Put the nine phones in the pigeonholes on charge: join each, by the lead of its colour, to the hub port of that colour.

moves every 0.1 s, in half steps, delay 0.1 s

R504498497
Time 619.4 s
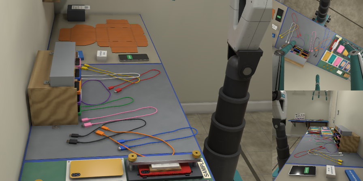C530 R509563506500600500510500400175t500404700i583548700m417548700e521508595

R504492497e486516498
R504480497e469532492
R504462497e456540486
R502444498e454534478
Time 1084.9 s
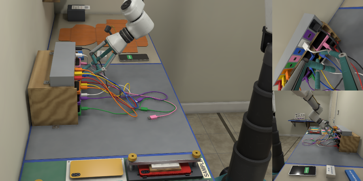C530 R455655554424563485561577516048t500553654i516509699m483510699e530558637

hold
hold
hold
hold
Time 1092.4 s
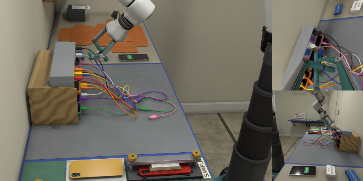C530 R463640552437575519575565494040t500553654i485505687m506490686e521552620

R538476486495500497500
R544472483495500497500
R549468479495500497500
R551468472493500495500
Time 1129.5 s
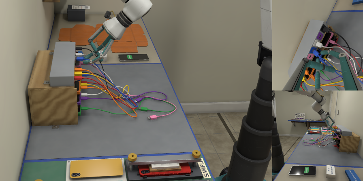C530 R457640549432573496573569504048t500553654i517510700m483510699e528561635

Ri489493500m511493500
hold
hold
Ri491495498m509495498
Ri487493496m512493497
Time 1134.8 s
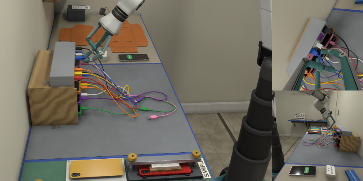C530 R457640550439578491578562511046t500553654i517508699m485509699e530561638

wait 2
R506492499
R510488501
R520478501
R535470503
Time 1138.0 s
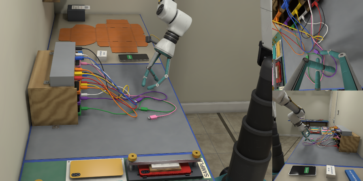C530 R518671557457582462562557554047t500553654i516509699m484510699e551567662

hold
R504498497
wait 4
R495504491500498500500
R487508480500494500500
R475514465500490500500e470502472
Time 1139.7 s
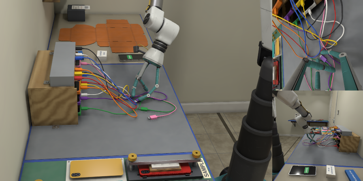C530 R508678545461582458555558560049t500553654i517510699m483510699e540570651

R512516496
R519508503
R522504513
R525502521
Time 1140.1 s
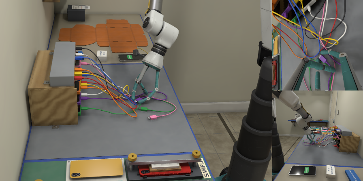C530 R509681544462582457554558561048t500553654i517509699m484509699e539571649

R526500526i500502501
R524500525i500504501
R519498519i500506501
R509500509i501508502
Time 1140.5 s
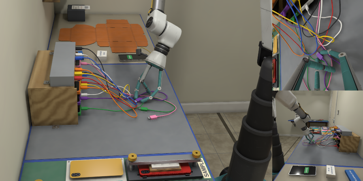C530 R512681548461582457554558561047t500553654i517508699m483507699e542571653

R502502500i501509502
R500506498i502510502
R500510498i503511502
R502512498i505511502
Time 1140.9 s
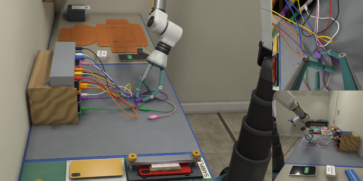C530 R513681549461582457554558561047t500553654i516509699m483508699e542571653

R502512498i506511502
Ri507512502
Ri508513503
Ri508515504
Ri507515504
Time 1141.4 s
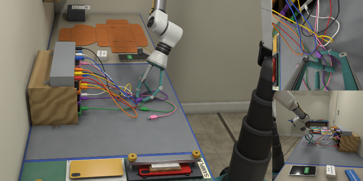C530 R513681548461582457554558561047t500553654i517509698m484508698e542571653

Ri505515504
Ri504515504
Ri503515504
R500506498i502516504
R500500498i502516504
R497500496i502517504
Ri504516503
R499506496i505515503
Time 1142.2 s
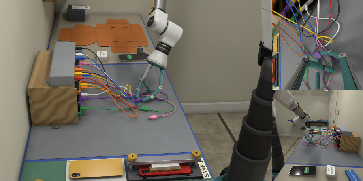C530 R513681548461582457554558561048t500553654i516511700m483509699e542571653

R501512496i507512502
R502516498i509510502
R502518498i510508502
Ri511507503
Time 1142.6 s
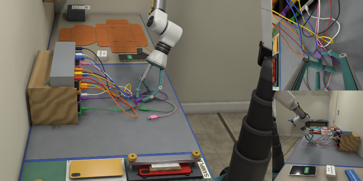C530 R513681548461582457554558561048t500553654i517511699m484509698e542571652

hold
Ri510508505
Ri507508505
Ri505509505
Ri504509505
R495510495i504511504
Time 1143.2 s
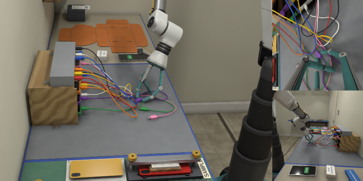C530 R513681549461582458555557561046t500553654i516508699m484506698e542571652

R497502494i504513504
R497494494i505514504e500490502
R497492494i506514504
R498492498i507513504
Ri509510503
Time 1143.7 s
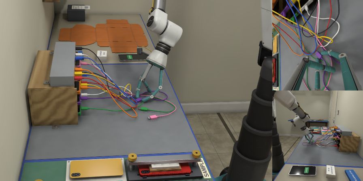C530 R512680548461582457554557561049t500553654i516513700m483510699e541570652

R499498504i509505502
R497500507i510501500
R497502507i509497498
R498506502i505494497
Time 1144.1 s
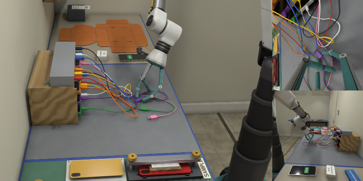C530 R512680548462582457555557561052t500553654i520514701m483510699e542570653

R500508500i498494498
R502512498i494498500
R502516498i494501501
Ri496502501
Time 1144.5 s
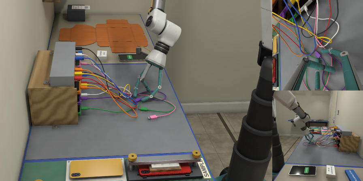C530 R512681549462582457555557561050t500553654i522508699m483509698e542570653

Ri496503501m499502502
Ri494507502
R497510496i492510502
Ri490514502
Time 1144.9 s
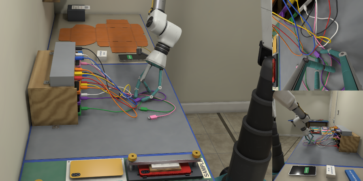C530 R512681549462582457554558561048t500553654i519506699m483507698e542570653

Ri490516502
Ri491516501
R501504494i492517500
R501496494i494518500
R501488494i495518499
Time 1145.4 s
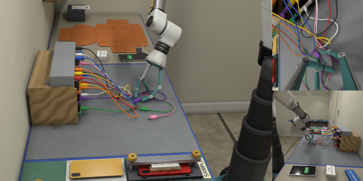C530 R512681549461582457554558561048t500553654i517508700m482508699e542570653

R501482496500502498500i498516499
R499484490500506500500i503510499
R495488482502512502500i508501501
R490494475503516504500i512487502
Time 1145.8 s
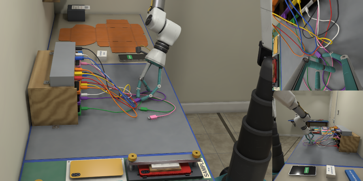C530 R511679549461582458555557561052t500553654i513522698m483510700e542569653

R488500473502516502500i504488501
R491506479i497493500
R495510491
R496510499500504502500
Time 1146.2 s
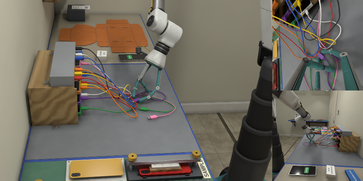C530 R509679546458582462559557557051t500553654i521510700m483510700e538571649

R497508505500504502500
R495504507500506500500
R495502507500506500500
R493500507500508500500
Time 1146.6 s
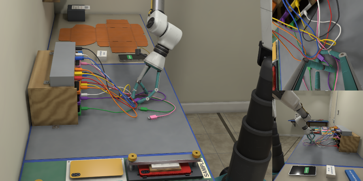C530 R508681546457582462560557556049t500553654i518509700m482510700e538572648

R495500507
R497500505500508500500m502502500
R501500504m503503500
R506500501500508502500i500501500m504504500
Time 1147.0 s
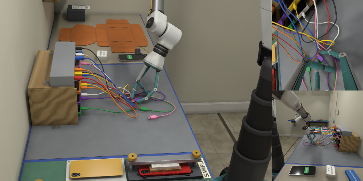C530 R507681547456582464562557554049t500553654i517509700m482509700e538572648

R510498503m505504500
R515500504m505505500
R517500506500502500500m503505500
R517500506m499505500
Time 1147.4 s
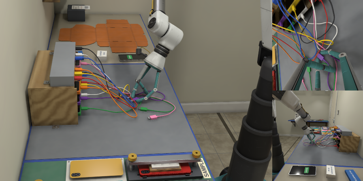C530 R507681547454582465563558552047t500553654i517510700m486510699e538573648

R513500506m494505501
R511502504m490504502
R508506501m487504503
R506510499i501502500m485504503e495496497
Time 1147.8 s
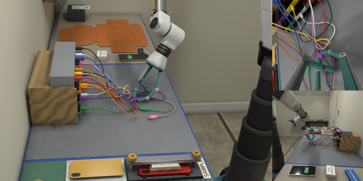C530 R509681549454582465564558551047t500553654i517509699m485510699e539573649

R506512497i501504500m484506503e495500493
Ri502506501m484508505
Ri503509502m485510505
Ri503512503m487511505
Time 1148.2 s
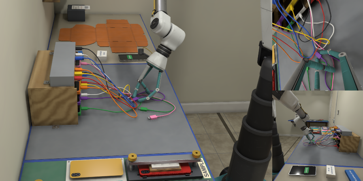C530 R509682549454582465564558551046t500553654i516507698m483507698e538573648

Ri504515503m488513504
hold
Ri501503501m499503502
Ri489496501m513494500
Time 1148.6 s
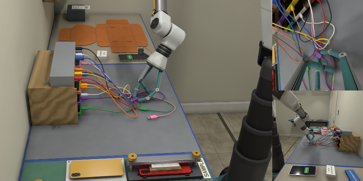C530 R509681549453581465563558551047t500553654i517509699m484509698e538573648

Ri477489491m522489491
Ri477493491m519493491
R499504496500500500500i482500493m515498493
Ri484503495m516500494
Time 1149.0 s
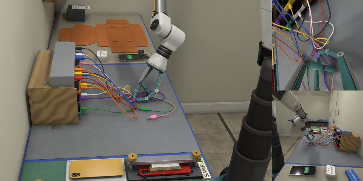C530 R509683549454582466564557551038t500553654i513500697m488501696e538573647

hold
hold
Rm516499495
Rm516498495
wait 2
R506498501
R507498503498500498500
R511496506
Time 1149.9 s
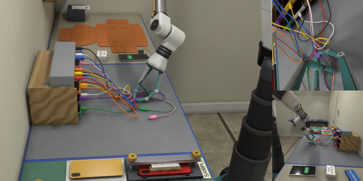C530 R509683549454582466564557551039t500553654i513501697m488501696e538573648

R516494510
R522490513498500498500
R525484517
R522472515500502500500
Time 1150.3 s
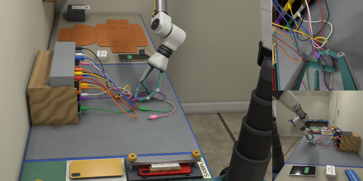C530 R511682550455582465564557551039t500553654i513503697m488501696e539573649

R518458514500504500500
R514444510
R509434507500506500500
R503426508500508500500
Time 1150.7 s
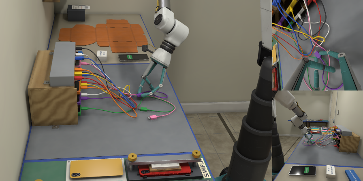C530 R514678552454582465565557550039t500553654i513506697m488501696e542571653

R497420508500510500500
R488414514500516500500
R482410515500520500500
R476408518500524500500
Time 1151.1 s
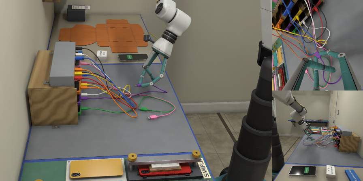C530 R513665554452582468568557545039t500553654i512506697m489500696e547567658

R472406518500524500500
R470406518500524500500
R469406521500526500500
R465410521500528500500
